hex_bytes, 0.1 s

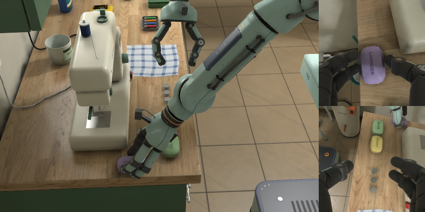R 35 735 1009, -6 79 -61, -99 -12 -7, 74, tips 0 -49 177, 15 47 178, -15 47 178. L -99 860 711, -61 79 -9, 1 12 99, 49, tips 0 37 177, 15 -34 178, -15 -35 178. Camera 891, -2 68 73, 100 3 0

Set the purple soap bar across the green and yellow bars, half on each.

8008008008008008008418008008008008008008008008007F37FE801800800800B5F8007E77F6800800800800800800
